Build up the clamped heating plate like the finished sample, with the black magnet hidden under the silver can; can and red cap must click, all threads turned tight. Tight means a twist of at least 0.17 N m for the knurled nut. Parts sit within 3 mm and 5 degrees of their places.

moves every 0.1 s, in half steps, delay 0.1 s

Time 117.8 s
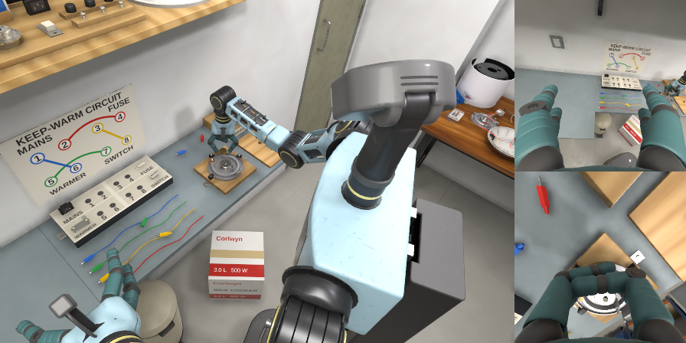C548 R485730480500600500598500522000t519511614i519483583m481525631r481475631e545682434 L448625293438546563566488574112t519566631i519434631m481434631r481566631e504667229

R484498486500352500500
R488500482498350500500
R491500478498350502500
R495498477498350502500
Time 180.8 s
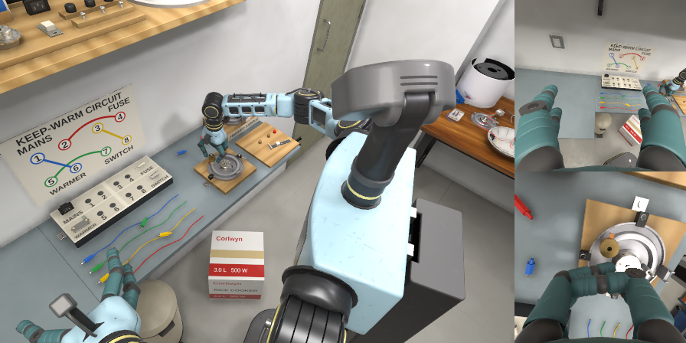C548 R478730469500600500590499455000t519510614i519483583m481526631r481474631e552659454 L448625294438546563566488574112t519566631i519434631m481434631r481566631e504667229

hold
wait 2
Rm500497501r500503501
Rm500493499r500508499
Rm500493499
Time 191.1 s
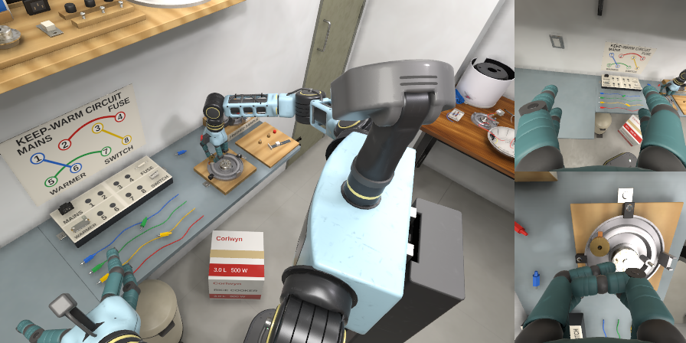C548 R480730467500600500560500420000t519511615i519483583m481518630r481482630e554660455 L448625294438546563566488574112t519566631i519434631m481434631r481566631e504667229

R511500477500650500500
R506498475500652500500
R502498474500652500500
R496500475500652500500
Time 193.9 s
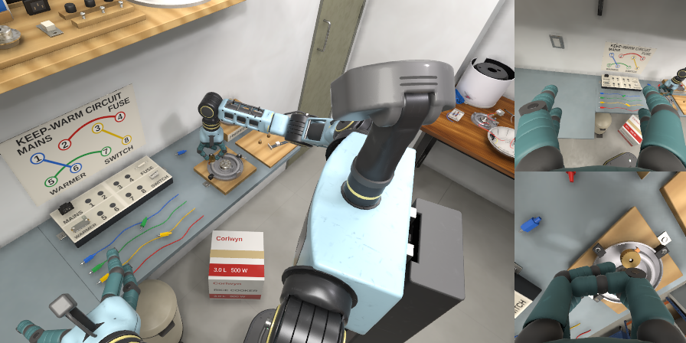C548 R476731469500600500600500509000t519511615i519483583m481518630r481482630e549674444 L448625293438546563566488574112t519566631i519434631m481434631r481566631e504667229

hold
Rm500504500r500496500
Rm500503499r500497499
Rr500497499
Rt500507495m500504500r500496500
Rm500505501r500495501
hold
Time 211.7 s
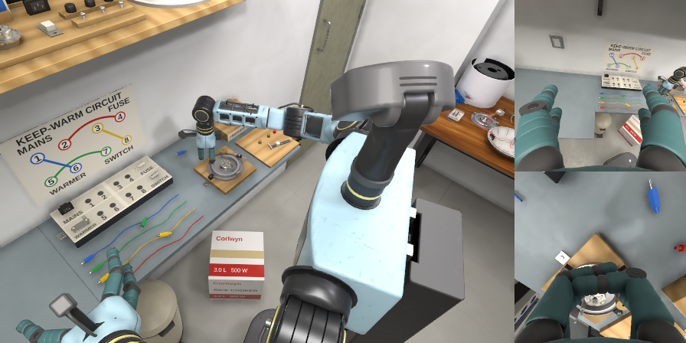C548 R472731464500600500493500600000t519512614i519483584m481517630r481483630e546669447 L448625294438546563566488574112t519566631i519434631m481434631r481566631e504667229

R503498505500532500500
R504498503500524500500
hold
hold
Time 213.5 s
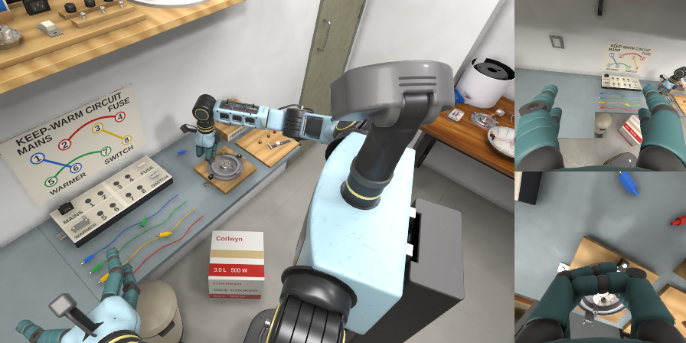C548 R472731466500600500526500597000t519512614i519483584m481517630r481483630e546670446 L448625294438546563566488574112t519566631i519434631m481434631r481566631e504667229

hold
hold
hold
R504496501500510500500
R504496503500522500500
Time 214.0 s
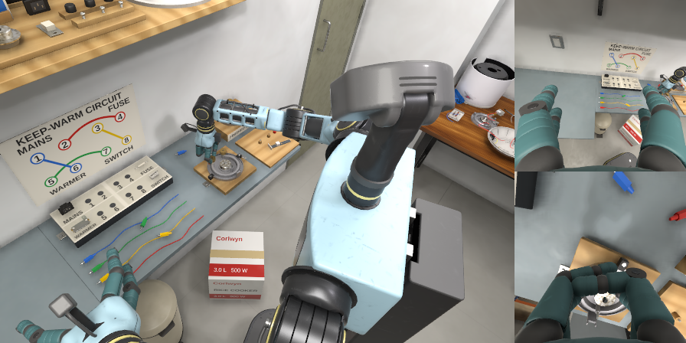C548 R472731466500600500528500596000t519512614i519483584m481517630r481483630e546670446 L448625294438546563566488574112t519566631i519434631m481434631r481566631e504667229

R506496503500530500500
R506496503500532500500
R506496503500524500500
R504498501
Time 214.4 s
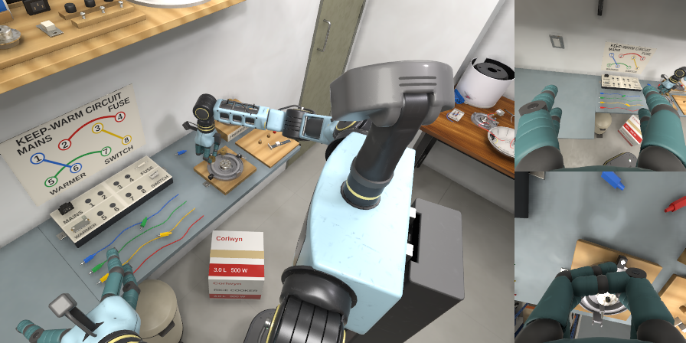C548 R472731467500600500542500591000t519512614i519483584m481517630r481483630e546671446 L448625294438546563566488574112t519566631i519434631m481434631r481566631e504667229

hold
hold
hold
R504496501500510500500
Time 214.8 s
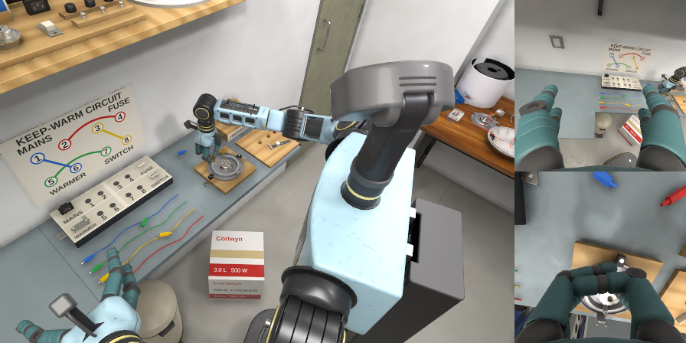C548 R472731467500600500546500589000t519512614i519483584m481517630r481483630e546671446 L448625294438546563566488574112t519566631i519434631m481434631r481566631e504667229

R506496503500522500500
R506496503500530500500
R506496503500532500500
R506496503500524500500
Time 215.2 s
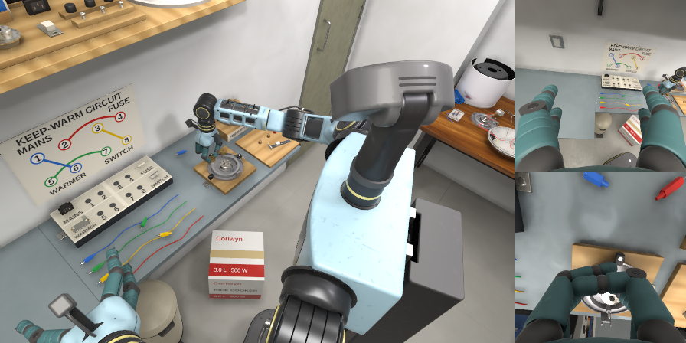C548 R472731467500600499557500582000t519512614i519483584m481517630r481483630e546671446 L448625294438546563566488574112t519566631i519434631m481434631r481566631e504667229

hold
hold
hold
hold
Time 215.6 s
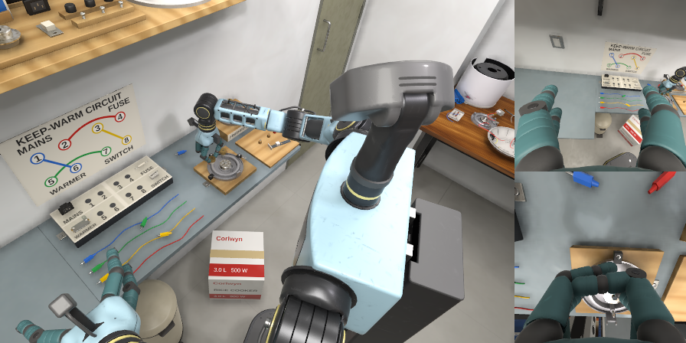C548 R473731468500600499562500578000t519512614i519483584m481517630r481483630e546671445 L448625294438546563566488574112t519566631i519434631m481434631r481566631e504667229

R504498501500510500500
R506498501500522500500
R506496501500530500500
R508496503500532500500
R506496501500524500500
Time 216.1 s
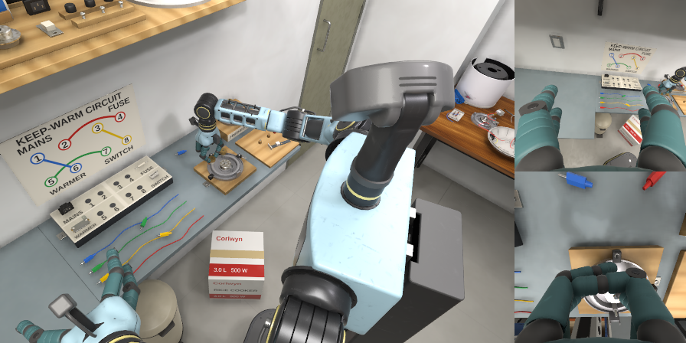C548 R473731468500600500570500571000t519512614i519483584m481517630r481483630e546672445 L448625294438546563566488574112t519566631i519434631m481434631r481566631e504667229

hold
hold
hold
hold
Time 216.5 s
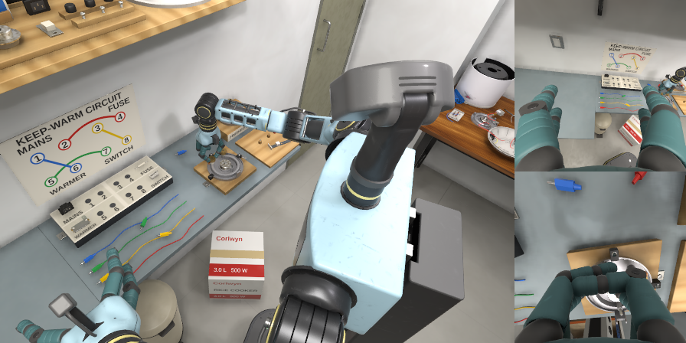C548 R473731468500600500576500565000t519512614i519483584m481517630r481483630e547672445 L448625294438546563566488574112t519566631i519434631m481434631r481566631e504667229

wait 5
R504496501500510500500
R506496501500522500500
R508496501500530500500
R508496501500532500500
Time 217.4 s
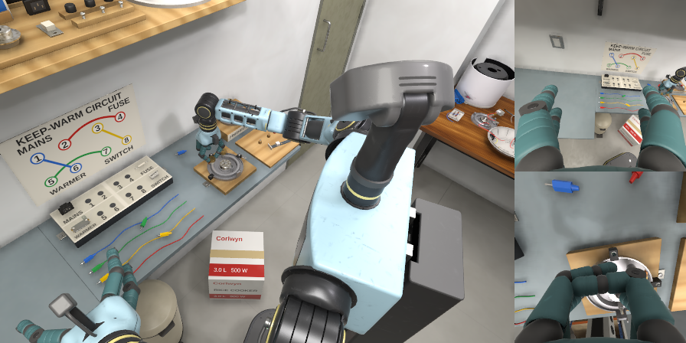C548 R474731468500600500580500560000t519512614i519483584m481517630r481483630e547672445 L448625294438546563566488574112t519566631i519434631m481434631r481566631e504667229

R506496501500524500500e500496502
hold
hold
hold
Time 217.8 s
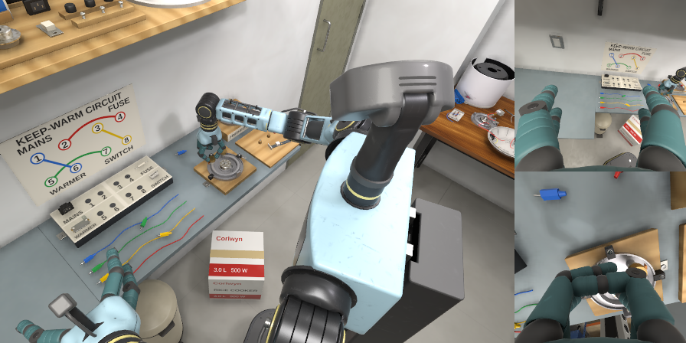C548 R474731469500600500587500550000t519512614i519483584m481517630r481483630e547672445 L448625294438546563566488574112t519566631i519434631m481434631r481566631e504667229

hold
R504496501500512500500
R506496501500522500500
R508496501500530500500
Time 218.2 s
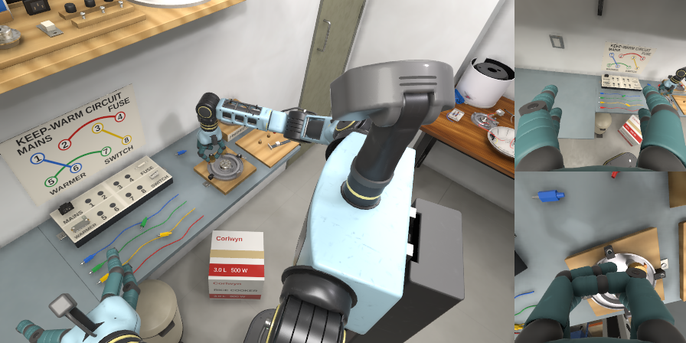C548 R474731469500600500589500546000t519512614i519483584m481517630r481483630e547672445 L448625294438546563566488574112t519566631i519434631m481434631r481566631e504667229

R508496501500532500500
R506496501500524500500
hold
R504496499
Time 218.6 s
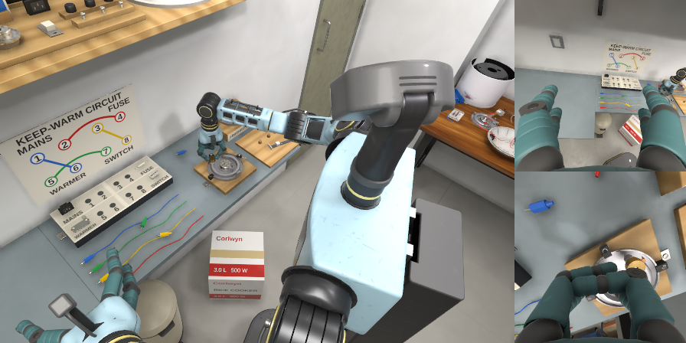C548 R475731469500600500594500533000t519512614i519483584m481517630r481483630e548673445 L448625294438546563566488574112t519566631i519434631m481434631r481566631e504667229

hold
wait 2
Rm500512500r500489500
Rm500511499r500488499
hold
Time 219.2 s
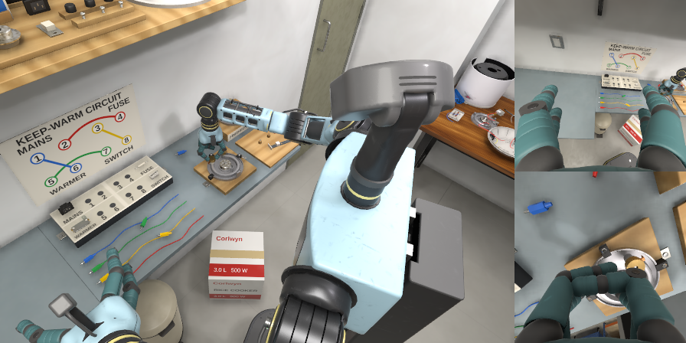C548 R475731469500600500595500532000t519512614i519483584m481519630r481480630e548673445 L448625294438546563566488574112t519566631i519434631m481434631r481566631e504667229

Rm500508500r500492500
Rm500502501r500499501
Rm500499501r500502501
Rm500498501r500504501
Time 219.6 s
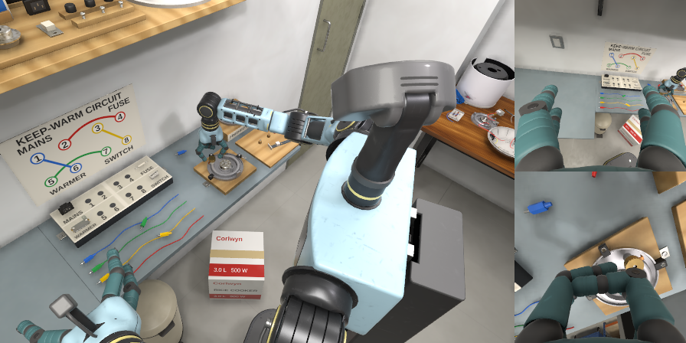C548 R475730469500600500595500532000t519512614i519483584m481528630r481471630e548673445 L448625294438546563566488574112t519566631i519434631m481434631r481566631e504667229

Rm500498501
hold
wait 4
R500500500
hold
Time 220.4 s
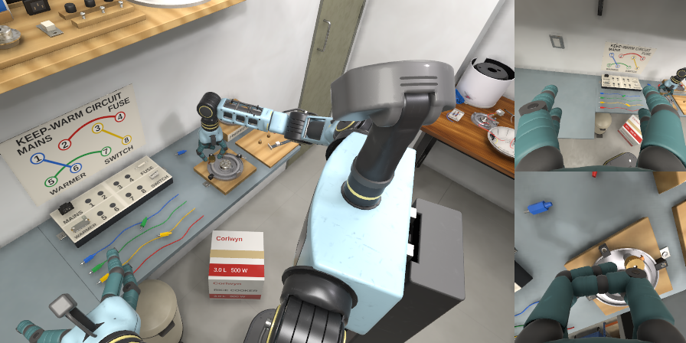C548 R475730469500600500595500532000t519512614i519483584m481526631r481475631e548673445 L448625293438546563566488574112t519566631i519434631m481434631r481566631e504667229

R502502500
R502500500
hold
hold
R497498495500458500500
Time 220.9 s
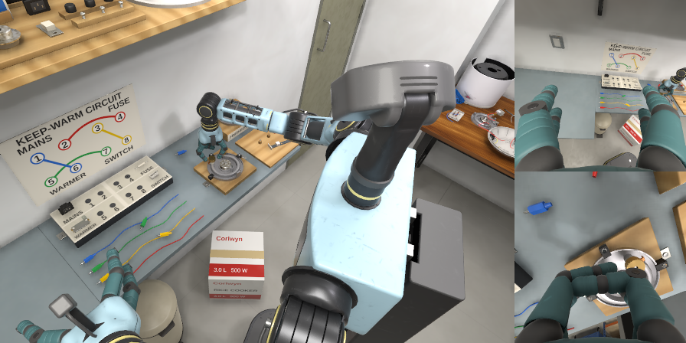C548 R475731469500600500595500532000t519512614i519483584m481526631r481475631e548673445 L448625293438546563566488574112t519566631i519434631m481434631r481566631e504667229

R491498493500416500500
R486498488500384500500
R486498486500372500500
R488498482500366500500
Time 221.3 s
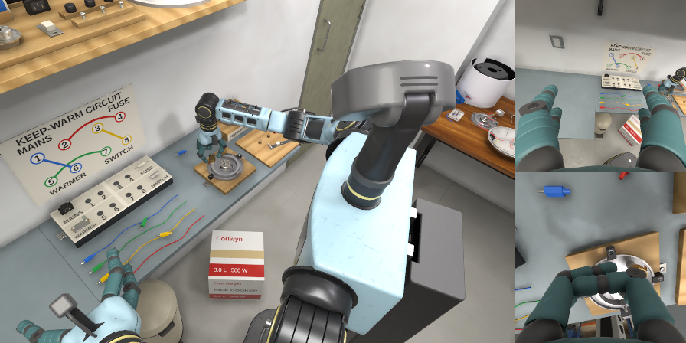C548 R473731468500600500573500569000t519512614i519483584m481526631r481475631e546671445 L448625294438546563566488574112t519566631i519434631m481434631r481566631e504667229

R493498481498364500500
R497498479498364500500e501484510
R501500478498364500500
R505498479500366500500
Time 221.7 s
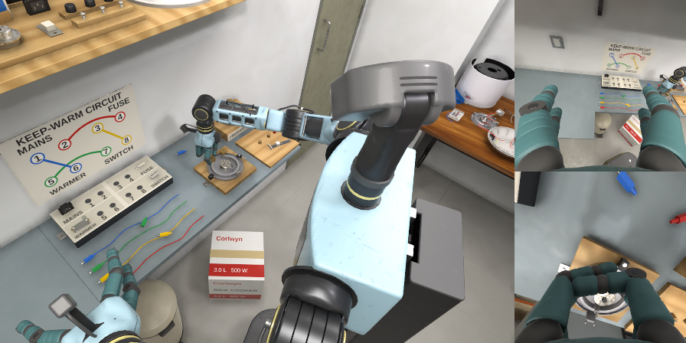C548 R472731465501600500506500600000t519512614i519483584m481526631r481475631e546669447 L448625293438546563566488574112t519566631i519434631m481434631r481566631e504667229

R509500479498372500500
R508498485498406500500
hold
R505498497
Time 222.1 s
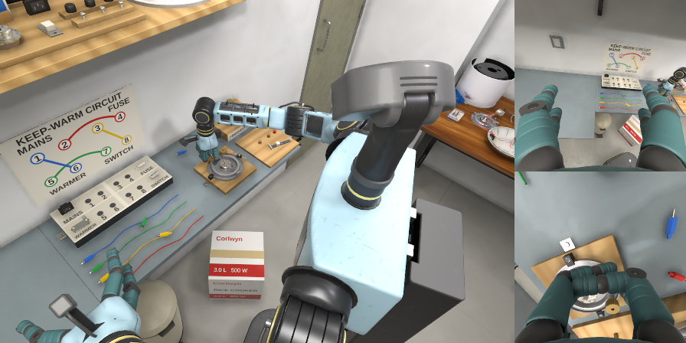C548 R472731462501600500445500584000t519512614i519483584m481526631r481475631e547668448 L448625293438546563566488574112t519566631i519434631m481434631r481566631e504667229

hold
R502500500500498500500
hold
hold
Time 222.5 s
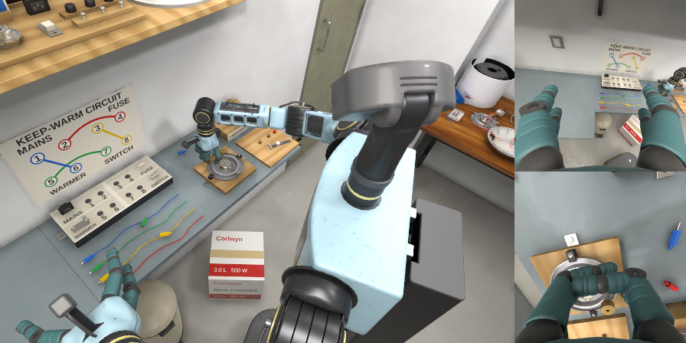C548 R472731462501600500441501580000t519512614i519483584m481526631r481475631e547668448 L448625293438546563566488574112t519566631i519434631m481434631r481566631e504667229

hold
Rm500489501r500509502
Rm500480494r500519494
Rm500480494r500519494
Rm500481493r500519493
Rm500481492r500519492
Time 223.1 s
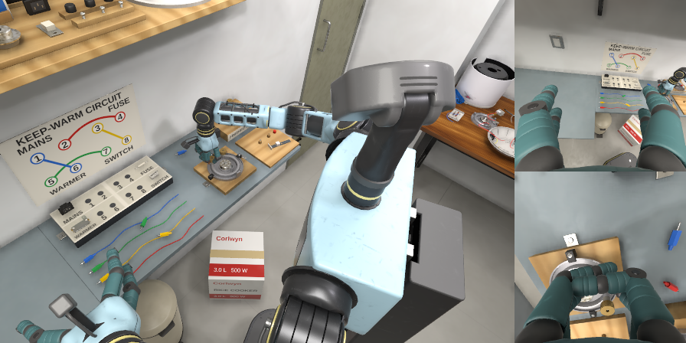C548 R472731462501600500441501581000t519512614i519483584m481518631r481482630e547668448 L448625294438546563566488574112t519566631i519434631m481434631r481566631e504667229

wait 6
R504496501
hold
hold
R504496503500524500500
R501496506500546500500
R501496510500566500500
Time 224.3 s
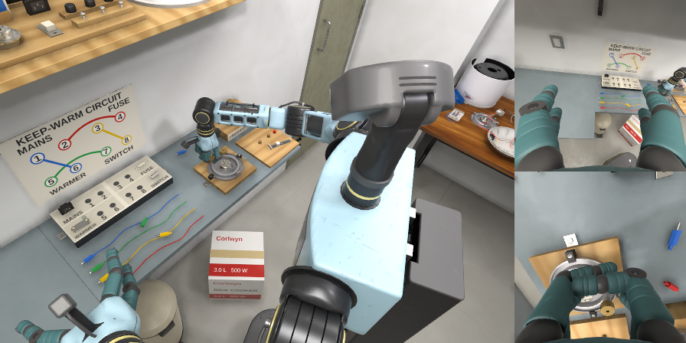C548 R472731462501600500446501584000t519512614i519483584m481518631r481482630e547668448 L448625293438546563566488574112t519566631i519434631m481434631r481566631e504667229

R501496510500572500500
R501496510502576500500
R501496510502576500500
R501496510502576500500
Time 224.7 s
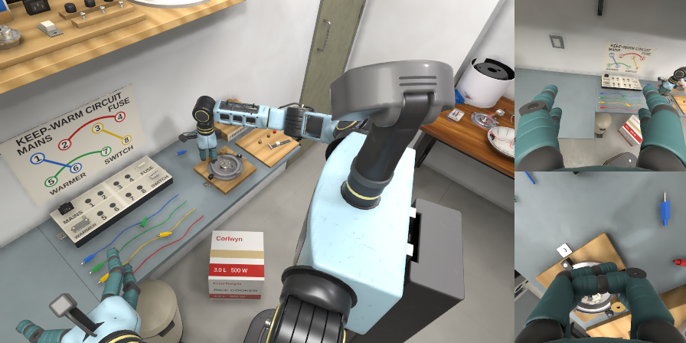C548 R472731464500600500482501598000t519512614i519483584m481517630r481483630e546669447 L448625294438546563566488574112t519566631i519434631m481434631r481566631e504667229

R503496510500574500500e494500497
R503496508500560500500
R503496507500546500500
R503496505500534500500
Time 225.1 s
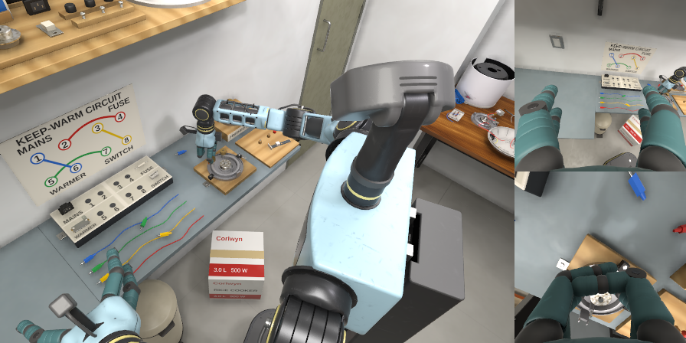C548 R472731466500600499520501598000t519512614i519483584m481517630r481483630e546670446 L448625294438546563566488574112t519566631i519434631m481434631r481566631e504667229

R503496505500530500500
R504496503500526500500
R504496503500526500500
R504496503502526500500
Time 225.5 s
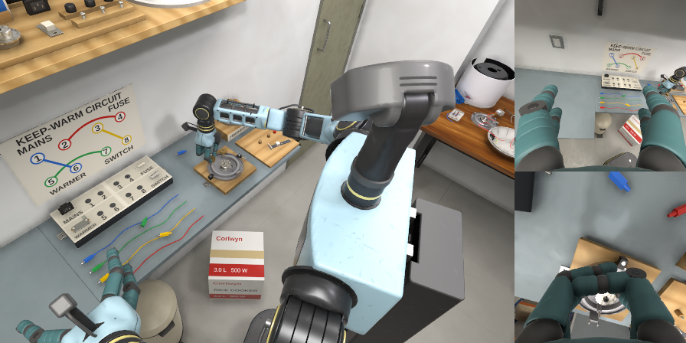C548 R472731466500600499535501594000t519512614i519483584m481517630r481483630e546670446 L448625294438546563566488574112t519566631i519434631m481434631r481566631e504667229

R502498498500498500500
hold
hold
hold
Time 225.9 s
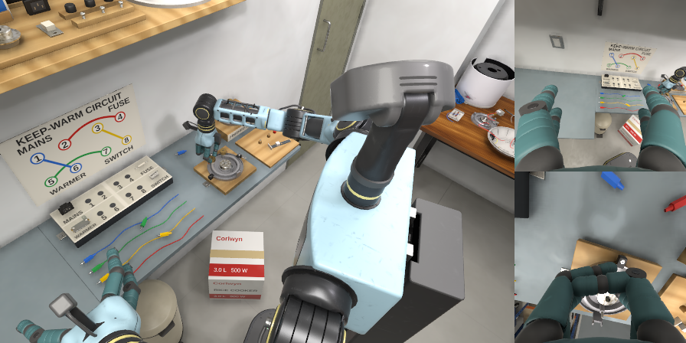C548 R472731466500600499536501593000t519512614i519483584m481517630r481483630e546670446 L448625294438546563566488574112t519566631i519434631m481434631r481566631e504667229

hold
R504498501500510500500
R504498503500522500500
R506498503500530500500
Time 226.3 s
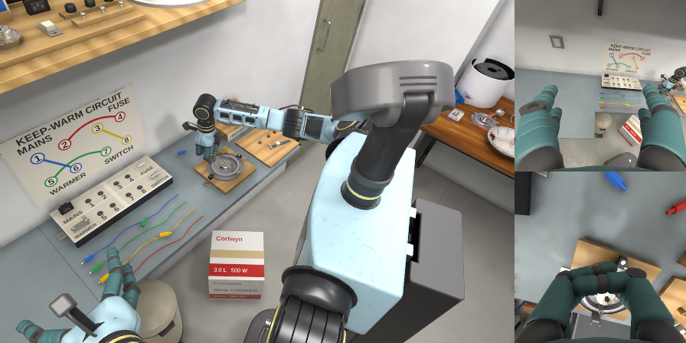C548 R472731466500600499538501593000t519512614i519483584m481517630r481483630e546670446 L448625294438546563566488574112t519566631i519434631m481434631r481566631e504667229

R505498505500532500500
R506498503500524500500
hold
hold
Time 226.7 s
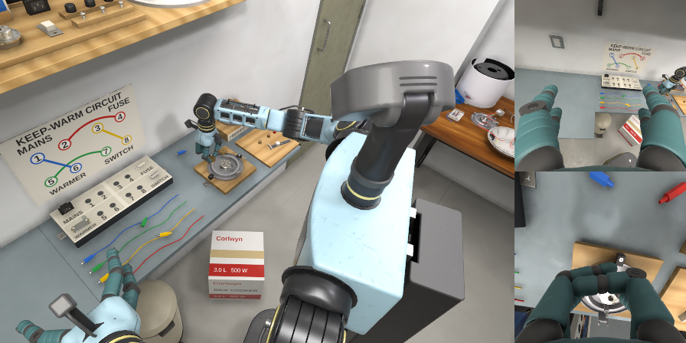C548 R472731467500600499551501586000t519512614i519483584m481517630r481483630e546671446 L448625293438546563566488574112t519566631i519434631m481434631r481566631e504667229

hold
hold
Rm500502499r500497499
Rm500512499r500488500
Rm500511499r500488499
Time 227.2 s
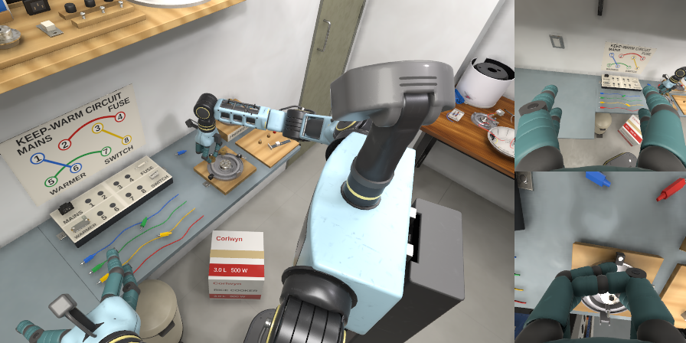C548 R473731467500600499552501585000t519512614i519483584m481518630r481481630e546671446 L448625293438546563566488574112t519566631i519434631m481434631r481566631e504667229

Rm500512499r500488499
Rm500504501r500497500
Rm500500501r500502501
Rm500497501
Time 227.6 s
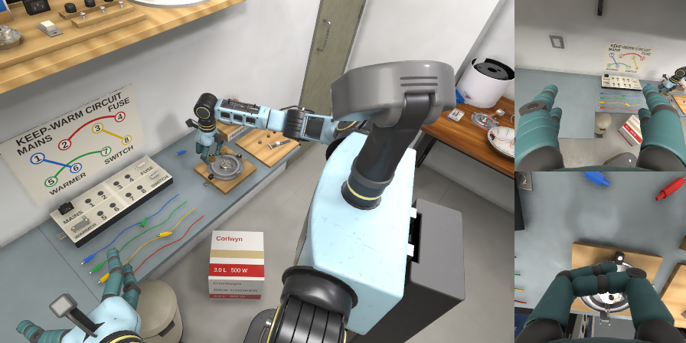C548 R473731467500600499552501585000t519512614i519483584m481529630r481470630e546671446 L448625294438546563566488574112t519566631i519434631m481434631r481566631e504667229

Rm500497501r500504501
hold
hold
hold
hold
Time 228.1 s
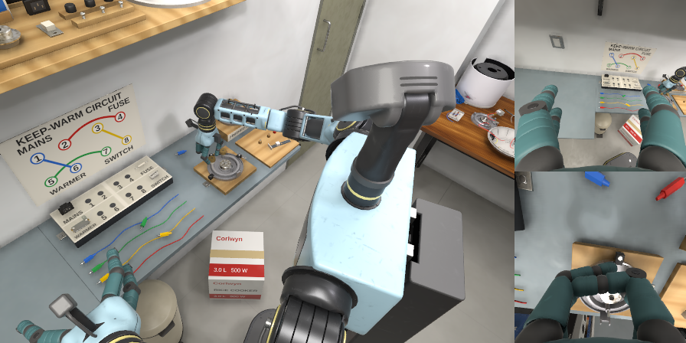C548 R473731467500600499552501585000t519512614i519483584m481526631r481475631e546671446 L448625293438546563566488574112t519566631i519434631m481434631r481566631e504667229

hold
hold
R500500500
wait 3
R502492498t500499503i500504523m500493500r500506500
R504480499t500469517i500535547
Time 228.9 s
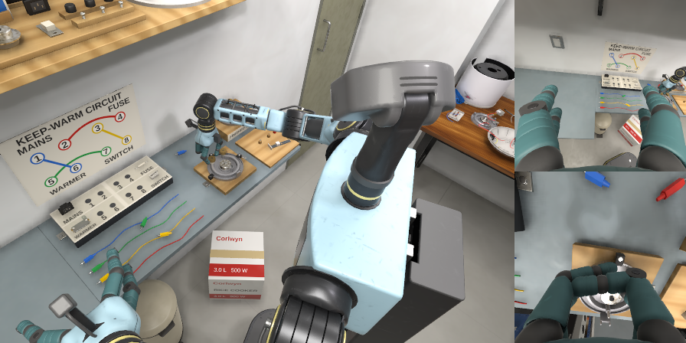C548 R472731467500600499552501585000t519512615i519483584m481525631r481476631e546671446 L448625293438546563566488574112t519566631i519434631m481434631r481566631e504667229

R506452501500502500500i500535547m500494500
R511426506502508502500t500476509i500537545
R542414520510536512500t500494501
R577416539521568521500
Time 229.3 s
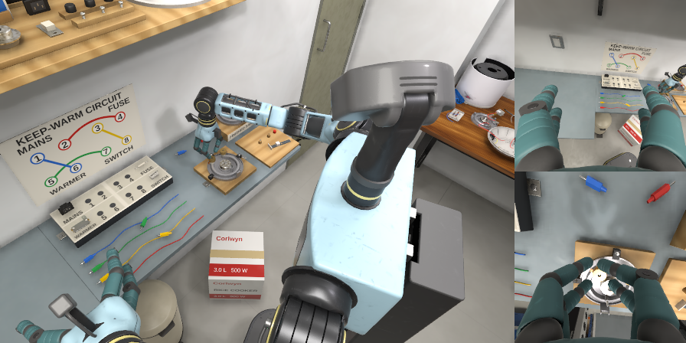C548 R474721468498600501557500582016t519481630i519513629m481519631r481481631e549669448 L448625293438546563566488574112t519566631i519434631m481434631r481566631e504667229

R611440557530592527500e650480542
R632462566536602528500
R640478565541604522500
R639486561544604517500e619482501
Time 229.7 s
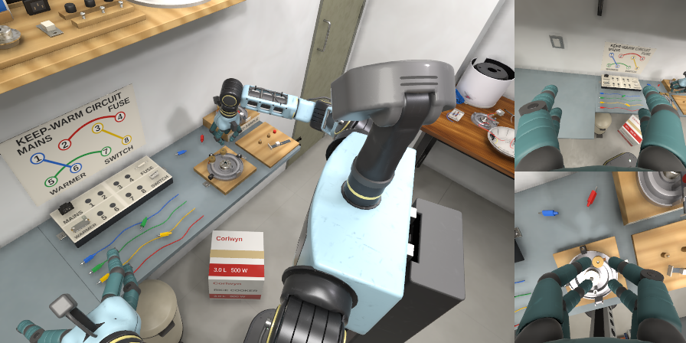C548 R493714479490597523591500542022t519481631i519519631m481519631r481481631e574665454 L448625294438546563566488574112t519566631i519434631m481434631r481566631e504667229

R633490560547604511500e577556455
R635496560550608503500e536622406
R640506563549612495500e494652376
R649516562546614487500e457640366
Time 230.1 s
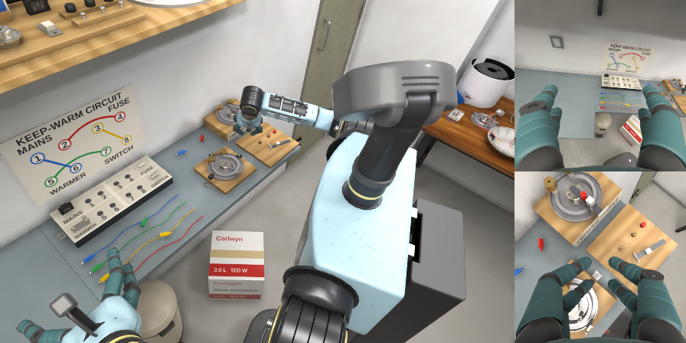C548 R513712489505587549599501486022t519481631i519519631m481519631r481481631e583678444 L448625294438546563566488574112t519566631i519434631m481434631r481566631e504666229

R647532558535616483500e423612376
R640548553523616483500e391582391
R615568541512610488500e356554404
R587586527503596490500e329524413
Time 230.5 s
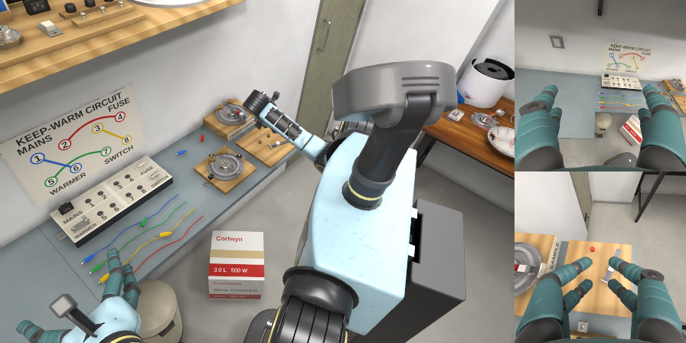C548 R536717500542578546572503430022t519481631i519519631m481519631r481481631e569693426 L448625293438546563566488574112t519566631i519434631m481434631r481566631e504666229

R551590507499564492500e351504430
R521584493e393496446
R506558489e442496465
hold
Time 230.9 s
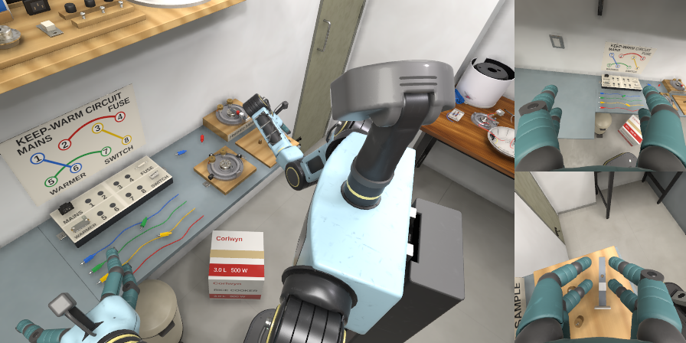C548 R543730501555577531549500413022t519481631i519519631m481519631r481481631e549694417 L447625294438546563566488574112t519566631i519434631m481434631r481566631e504667229

hold
hold
hold
hold
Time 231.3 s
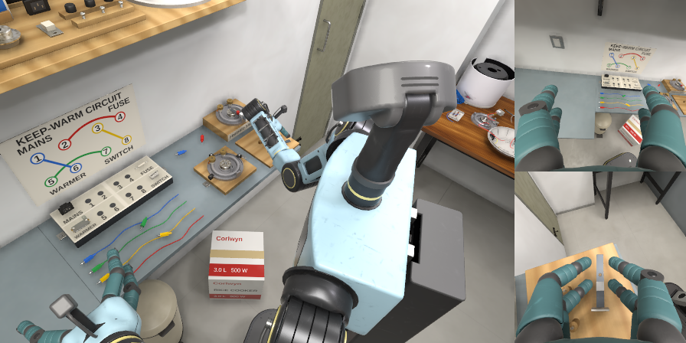C548 R543731501556577532549500413022t519481631i519519631m481519631r481481631e548694416 L448625293438546563566488574112t519566631i519434631m481434631r481566631e504667229

hold
R500512498e491498495
R500524498e483496491
R500532500e477496489
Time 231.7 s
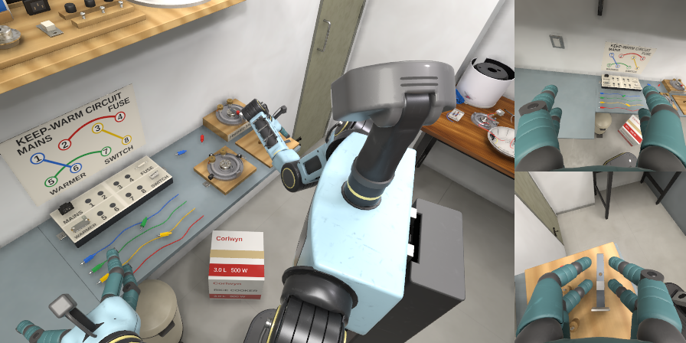C548 R542733501556577532549500413022t519481631i519519631m481519631r481481631e547694415 L448625293438546563566488574112t519566631i519434631m481434631r481566631e504667229

R500530500500498500500e477494489
Re483496491
hold
R502504498
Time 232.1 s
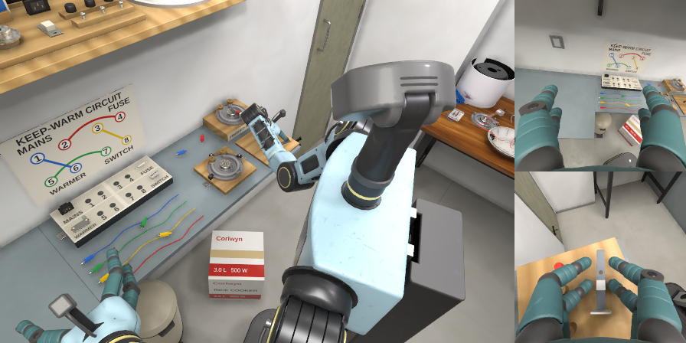C548 R542737501555577532550500413022t519481631i519519631m481519631r481481631e544693414 L448625293438546563566488574112t519566631i519434631m481434631r481566631e504667229

hold
hold
R502500500
Rm500495499r500505499
Rm500494498r500506498
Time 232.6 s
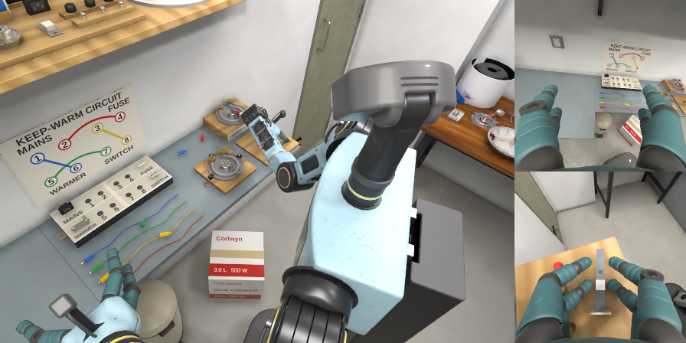C548 R542737501555577532550500413022t519481631i519519631m481519631r481481631e544693414 L448625293438546563566488574112t519566631i519434631m481434631r481566631e504667229

Rm500494498r500506498
Rm500494498r500506498
Rm500495499r500505499
Rm500494498
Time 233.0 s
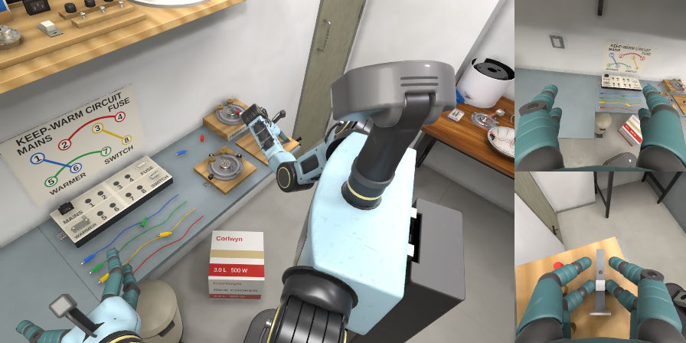C548 R542737501555577532550500413022t519481631i519519631m481514629r481486629e544693414 L448625293438546563566488574112t519566631i519434631m481434631r481566631e504667229

Rr500505498
Rr500505498
hold
hold
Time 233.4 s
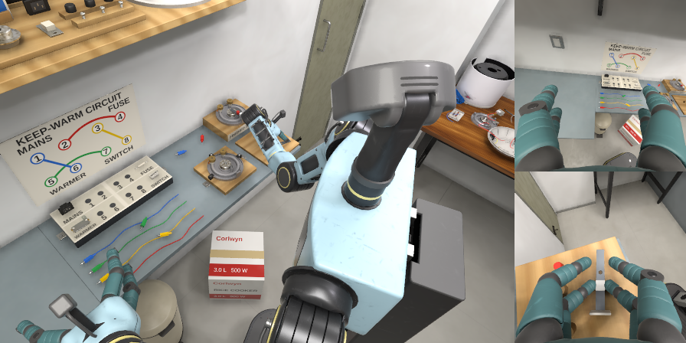C548 R542737501555577532550500413022t519481631i519519631m481513629r481487629e544693414 L448625293438546563566488574112t519566631i519434631m481434631r481566631e504667229

R502492500
R502480500
R502454498
R500430498500496500500
R493408491500474500500
